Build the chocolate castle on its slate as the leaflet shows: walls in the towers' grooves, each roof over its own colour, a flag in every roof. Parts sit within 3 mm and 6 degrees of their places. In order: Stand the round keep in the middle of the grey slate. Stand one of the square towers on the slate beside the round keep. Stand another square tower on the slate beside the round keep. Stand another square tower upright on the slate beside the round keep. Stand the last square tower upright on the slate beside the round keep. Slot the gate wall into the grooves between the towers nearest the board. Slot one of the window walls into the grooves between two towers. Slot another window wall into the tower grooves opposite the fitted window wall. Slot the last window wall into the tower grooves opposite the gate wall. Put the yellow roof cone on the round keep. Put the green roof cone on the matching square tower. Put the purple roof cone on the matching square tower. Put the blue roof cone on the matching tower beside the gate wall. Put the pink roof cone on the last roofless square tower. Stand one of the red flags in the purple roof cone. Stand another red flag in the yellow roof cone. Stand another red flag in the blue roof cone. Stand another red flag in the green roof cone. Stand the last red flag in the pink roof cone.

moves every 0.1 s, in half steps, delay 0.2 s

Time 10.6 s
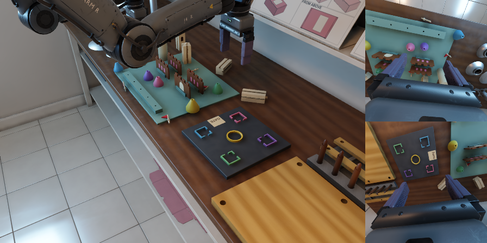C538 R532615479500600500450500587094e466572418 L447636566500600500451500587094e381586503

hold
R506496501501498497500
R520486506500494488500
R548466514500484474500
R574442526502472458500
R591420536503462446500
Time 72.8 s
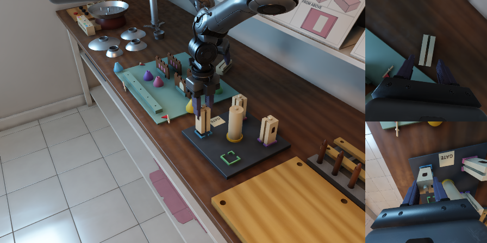C538 R507659469500600499585501553035e539546418 L531669577524588541586500449057e464556581

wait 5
R500500500
R500502500501500497500
R500510500501498497500e494512499
R500514500e493520493
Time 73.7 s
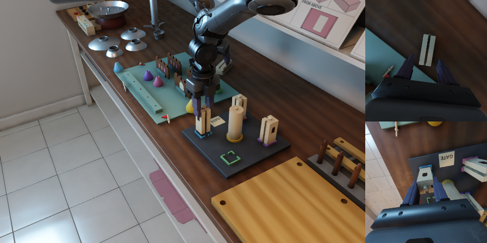C538 R507659469500600499585501552035e539546419 L531669577524588540586500449057e464555581

R502514499e492522491
R500510500e495518492
R500506500e495512496
hold
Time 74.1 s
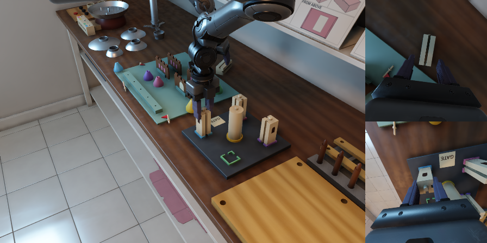C538 R508662468501600499585500553035e538551417 L531669577524588540586500449057e464555581

hold
hold
R500502500500500500522
hold
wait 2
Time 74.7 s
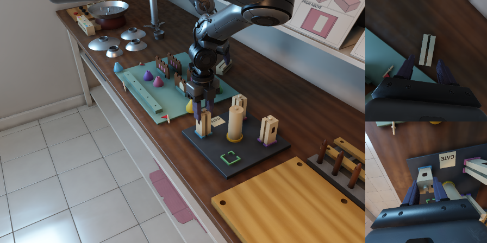C538 R508662469501600499585500553035e538551416 L531669577524588540586500449057e464555581

hold
hold
hold
hold
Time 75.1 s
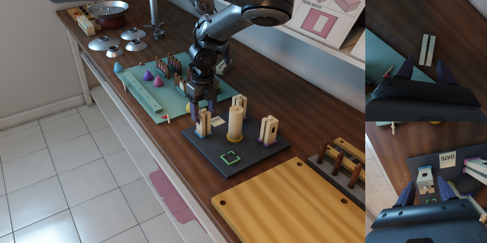C538 R508663469501600499585500553057e538551416 L531669577524588540586500449057e464555581

hold
hold
R498498501
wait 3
L501506502
L504514507
L508528512
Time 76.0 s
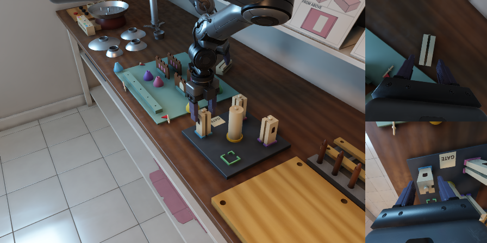C538 R507662469501600499585500553057e538551417 L531670577524588540586500449057e464556581

L510536515
L510536515499500498500
L509532513
L505520511
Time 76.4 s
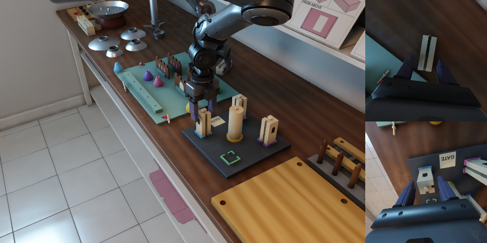C538 R507662469501600499585500553057e538551417 L533678580524588540586500449057e467559578

L502510503
hold
hold
L500500500500500500474
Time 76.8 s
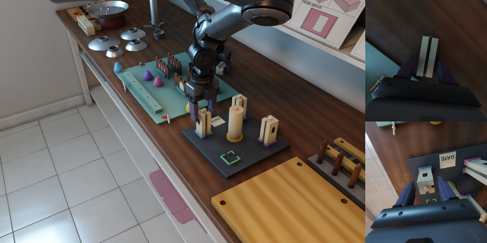C538 R507662469501600499585500553057e538551417 L534680581524588540586499449057e468561576

hold
hold
hold
hold
L500500500
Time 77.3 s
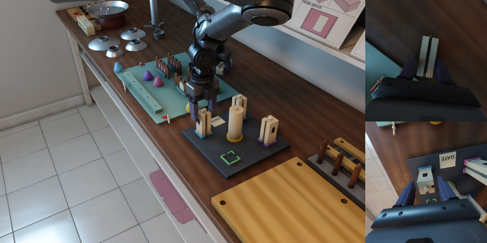C538 R507662469501600499585500553057e538551417 L534680581524588540586499449038e468561576

hold
hold
L500502500500500500494
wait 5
R499492498 L494490499
R500480500 L488478493500502500500
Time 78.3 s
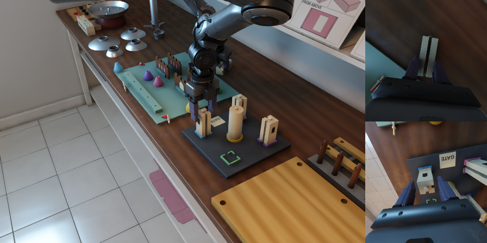C538 R507662469501600499585500553057e538551417 L534680581524588540586500449036e468561576

R501458502 L479464483498510494500
R502438506500504500500 L475454469495520489500
R503426522503520505500 L468452459492536484500
R507422541506538513500 L471452452489548476500
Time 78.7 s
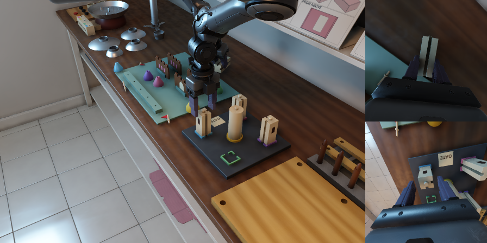C538 R507653469501600499585500552057e540546416 L529672577531588536582495442036e461555582

R515420560508552519500 L471452448490554470500
R516422573508562523500 L471452445493554467500
R519424581507566526500 L471454445495552463500
R520428582506566527500 L471452445498550461500
